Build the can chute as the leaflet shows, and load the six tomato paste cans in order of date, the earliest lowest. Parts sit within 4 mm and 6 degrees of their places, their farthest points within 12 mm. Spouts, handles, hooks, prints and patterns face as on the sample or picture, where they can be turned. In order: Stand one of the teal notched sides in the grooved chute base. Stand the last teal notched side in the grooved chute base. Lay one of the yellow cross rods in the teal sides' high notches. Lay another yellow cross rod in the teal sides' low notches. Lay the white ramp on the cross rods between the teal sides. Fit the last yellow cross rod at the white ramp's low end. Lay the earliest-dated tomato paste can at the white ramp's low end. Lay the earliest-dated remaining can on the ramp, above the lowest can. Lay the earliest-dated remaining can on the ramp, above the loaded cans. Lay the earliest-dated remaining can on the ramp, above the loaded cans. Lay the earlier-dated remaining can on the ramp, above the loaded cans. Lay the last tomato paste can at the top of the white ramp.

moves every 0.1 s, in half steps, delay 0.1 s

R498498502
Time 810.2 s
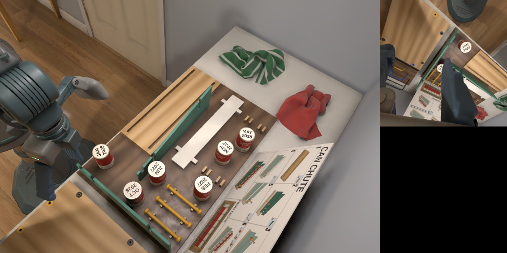C559 R438654317500600501533500594090e372541367

B504497500
B514488500
B526478500
B534470500
B535469500
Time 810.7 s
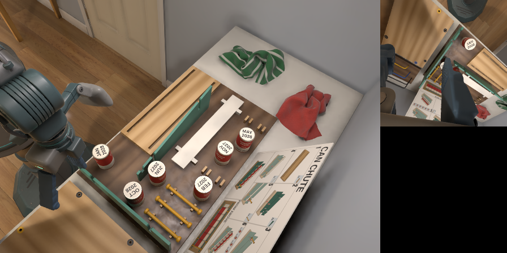C559 R444654307500600500533500594090e379541357

R496496501 B530475500
B518485500
hold
hold
hold
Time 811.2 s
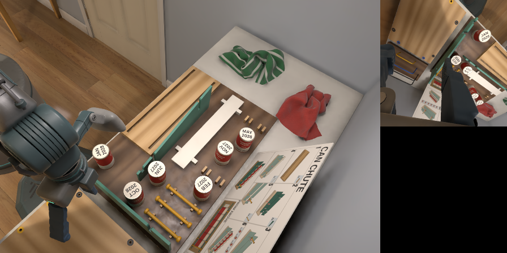C559 R449653298500600501533500594090e383541348

hold
hold
hold
hold
hold
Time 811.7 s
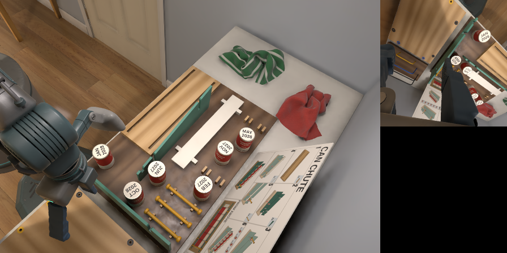C559 R449654297500600501533499594090e384541347

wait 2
R498496502
Re500508500
Re498514502
Re497520505
Re495524505
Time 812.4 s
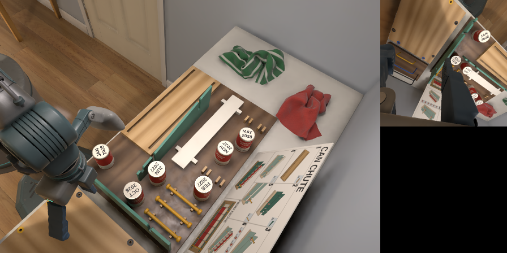C559 R449654297500600501533499594090e383543348

Re493530507
Re491534507
Re491536507
Re491538507
Re493538507
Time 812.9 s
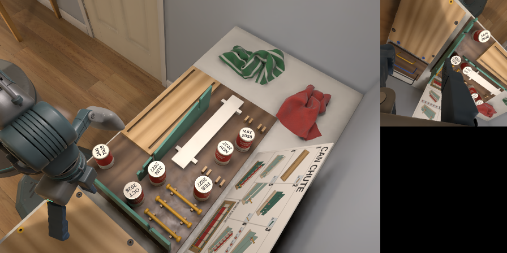C559 R449654297500600501533499594090e380551350

Re493538507
Re495536505
Re495534505
Re496530503
R498498502e498526502
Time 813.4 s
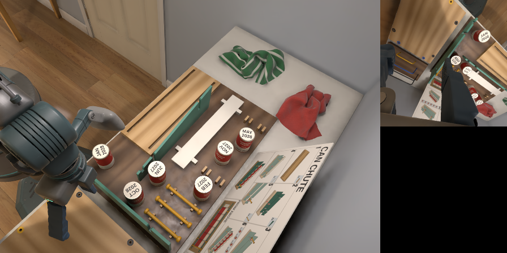C559 R449654297500600501533499594090e377559352

Re500520500
R498500502
hold
hold
R500502502500502500500
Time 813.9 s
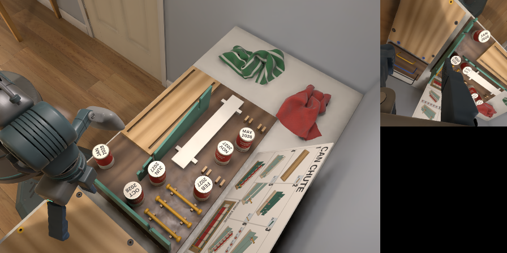C559 R449654297500600501533499594090e377561353

R506508503500504500460
R522522501500510500460
R538538499500516500460
R558556496498522500460
R570570496498528498463
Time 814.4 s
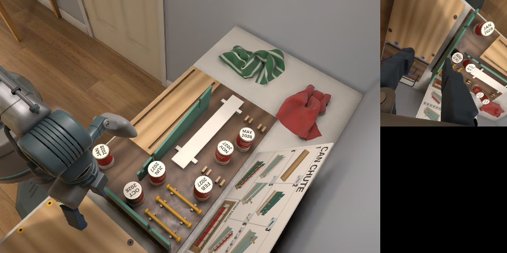C559 R457662297499600501543500590050e384565349

R574576498498530498500
R568574497500530498500
R554566499500522498500
R536554499500516498500
R518536500
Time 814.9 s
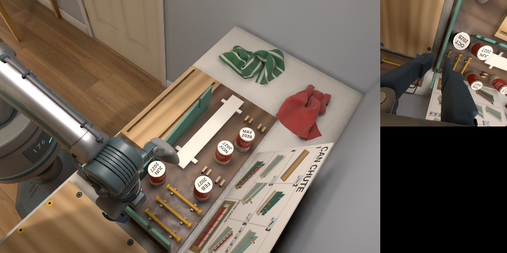C559 R473681296499600500562500578024e399576343

R506520501
R500510502
R498504502
hold
hold
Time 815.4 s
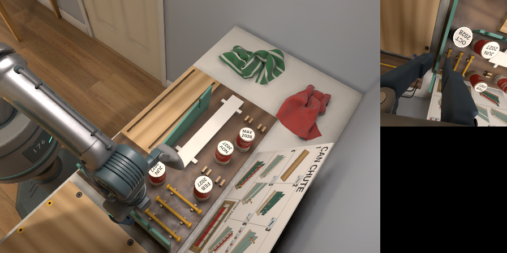C559 R473683296500600500562500578024e400578342

hold
hold
hold
R498498502500502500500
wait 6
R497494505
hold
hold
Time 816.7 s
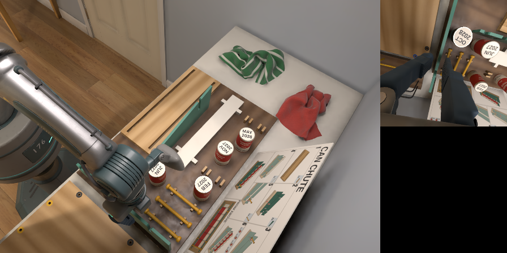C559 R473683296500600500563500578024e400577342

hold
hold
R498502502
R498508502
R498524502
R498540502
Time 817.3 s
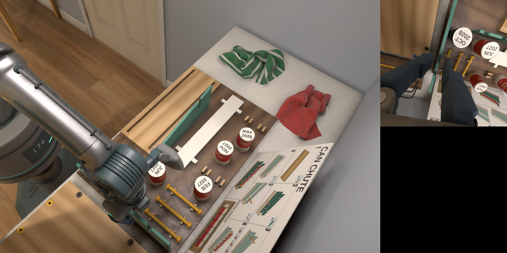C559 R473685296500600500563500578024e400578342

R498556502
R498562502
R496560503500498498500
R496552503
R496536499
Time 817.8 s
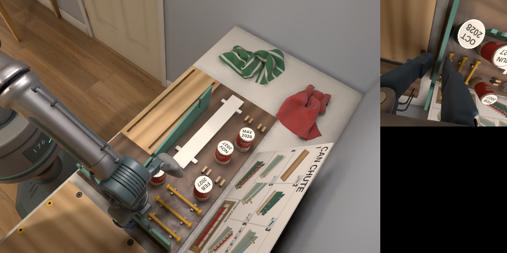C559 R473700296500600501562499578024e405583339

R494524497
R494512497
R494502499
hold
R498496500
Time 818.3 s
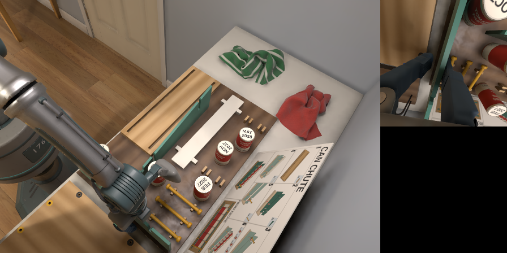C559 R472704295500600501562499578024e405584338

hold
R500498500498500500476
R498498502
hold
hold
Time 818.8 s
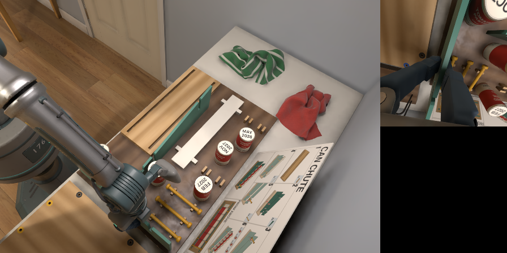C559 R472704295500600500562500578008e405584338

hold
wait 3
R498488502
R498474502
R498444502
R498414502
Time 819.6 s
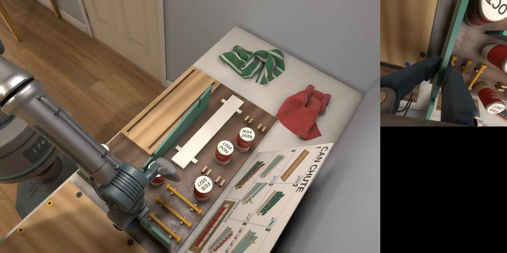C559 R472700295500600500562500578008e404582339

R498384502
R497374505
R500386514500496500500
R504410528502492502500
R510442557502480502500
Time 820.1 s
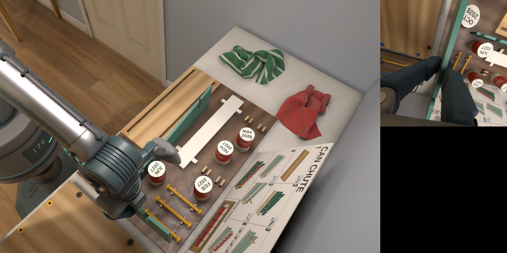C559 R472671298500600500559500581007e396574345

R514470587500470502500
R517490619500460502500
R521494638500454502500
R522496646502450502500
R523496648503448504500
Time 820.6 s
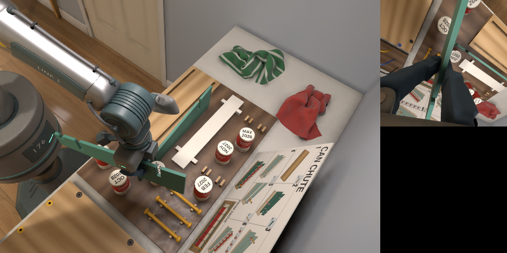C559 R477669326499600499529501596007e394568359

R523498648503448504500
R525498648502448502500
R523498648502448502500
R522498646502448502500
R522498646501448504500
